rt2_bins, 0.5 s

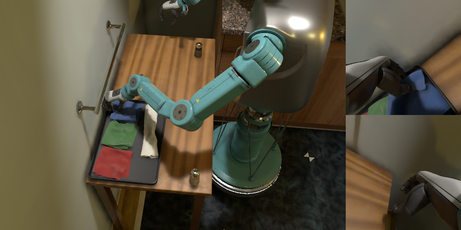R 567 -258 122, 14 -2 -99, 98 -12 14, 45, tips 15 16 124, 21 77 125, 4 77 125. L 614 293 31, 13 5 -99, -94 -31 -14, 19, tips 15 -30 125, 21 -64 125, 4 -64 125. Base. Camera 83 983 1107, 20 -56 -81, -94 -34 0

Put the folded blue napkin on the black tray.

0 128 128 128 128 128 128 135 128 128 128 128 128 128 128 128 128 127 127 137 130 123 127 204 128 128 128 128 128 128 128 127 128 128 128 128
